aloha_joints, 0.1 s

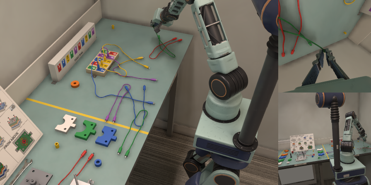R joints 32 34 -21 105 -52 -11 -91, 498 -517 1052, 51 -56 -65, 86 35 38, 10. Torso joints 405. Base. Camera 25 926 1928, 27 -68 -68, -93 -36 0
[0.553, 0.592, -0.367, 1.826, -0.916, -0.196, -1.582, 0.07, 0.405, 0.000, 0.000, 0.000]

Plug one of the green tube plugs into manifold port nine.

[0.807, 0.546, 0.008, 1.765, -1.057, -0.003, -1.332, 0.00, 0.405, 0.000, 0.000, 0.000]
